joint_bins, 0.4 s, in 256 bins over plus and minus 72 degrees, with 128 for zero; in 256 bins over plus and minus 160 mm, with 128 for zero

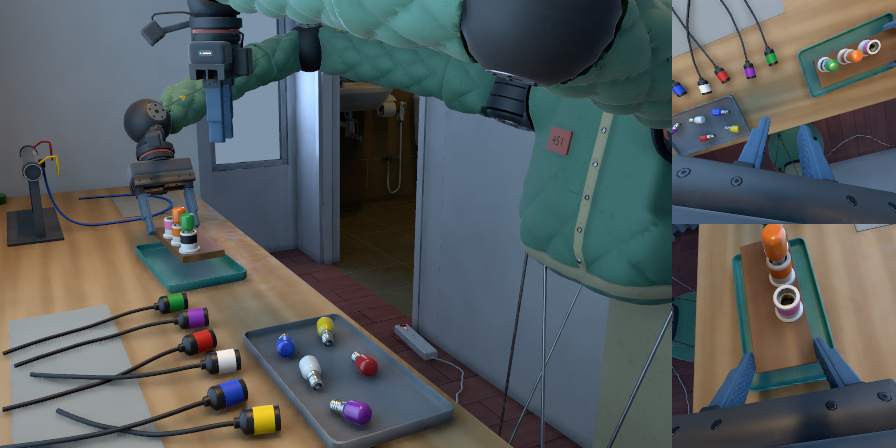R joints 111 58 -123 98 -46 61 103, 769 -321 55, -8 57 -82, 99 14 0, 69. L joints 104 22 -87 97 104 -97 -130, 726 -68 251, 0 1 -100, -46 -89 -1, 33. Torso joints 520. Camera 915 829 373, -36 -89 -27, -93 37 0

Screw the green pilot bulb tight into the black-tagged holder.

127 128 128 128 128 127 128 138 128 128 128 128 128 128 128 77 128
